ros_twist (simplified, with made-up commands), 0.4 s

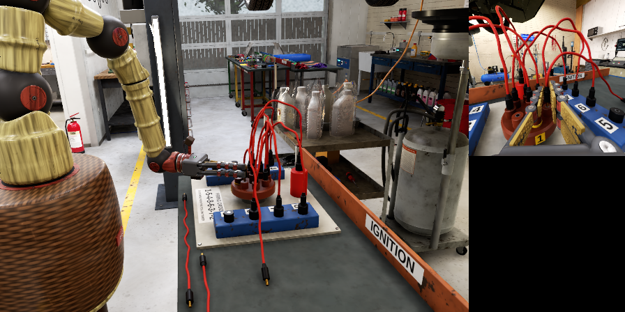R 533 210 134, 95 -32 -3, -32 -95 2, 14. Base. Camera 479 -814 548, 3 94 -34, 100 -5 -4

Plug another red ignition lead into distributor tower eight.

twist: {linear: {x: -0.002, y: 0.001, z: -0.011}, angular: {x: 0.00, y: 0.00, z: 0.00}}
gripper: {position: 0.000}
cmd_vel: {linear: {x: 0.000, y: 0.000}, angular: {z: 0.000}}
